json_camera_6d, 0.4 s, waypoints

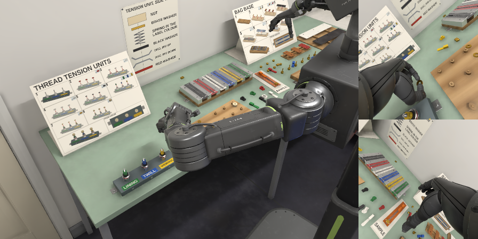R 446 -381 1394, 4 76 65, -72 -43 54, 81, tips 13 -10 103, 18 89 104, 3 90 105, -11 90 102, -24 88 86. L -32 56 1233, 10 72 69, 60 51 -62, 4, tips 14 -26 90, 15 -49 92, 5 -37 55, -8 -34 50, -18 -34 45. Base. Camera 933, -4 -76 -65
{"right": {"position": [0.446, -0.381, 1.394], "rotation": [-0.690, 0.493, -0.530, -0.722, -0.428, 0.544], "gripper": 0.081, "thumb": [0.013, -0.010, 0.103], "index": [0.018, 0.089, 0.104], "middle": [0.003, 0.090, 0.105], "ring": [-0.011, 0.090, 0.102], "little": [-0.024, 0.088, 0.086]}, "left": {"position": [-0.032, 0.056, 1.233], "rotation": [0.791, -0.481, 0.378, 0.603, 0.507, -0.616], "gripper": 0.004, "thumb": [0.014, -0.026, 0.090], "index": [0.015, -0.049, 0.092], "middle": [0.005, -0.037, 0.055], "ring": [-0.008, -0.034, 0.050], "little": [-0.018, -0.034, 0.045]}, "base": [0.000, 0.000, 0.000]}

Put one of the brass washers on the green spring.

{"right": {"position": [0.446, -0.381, 1.394], "rotation": [-0.691, 0.493, -0.529, -0.722, -0.427, 0.545], "gripper": 0.081, "thumb": [0.013, -0.010, 0.103], "index": [0.018, 0.089, 0.104], "middle": [0.003, 0.090, 0.105], "ring": [-0.011, 0.090, 0.102], "little": [-0.024, 0.088, 0.086]}, "left": {"position": [-0.156, 0.134, 1.141], "rotation": [0.716, -0.567, 0.407, 0.684, 0.455, -0.570], "gripper": 0.000, "thumb": [0.015, -0.031, 0.089], "index": [0.016, -0.044, 0.090], "middle": [0.005, -0.037, 0.056], "ring": [-0.008, -0.034, 0.049], "little": [-0.018, -0.034, 0.045]}, "base": [0.000, 0.000, 0.000]}
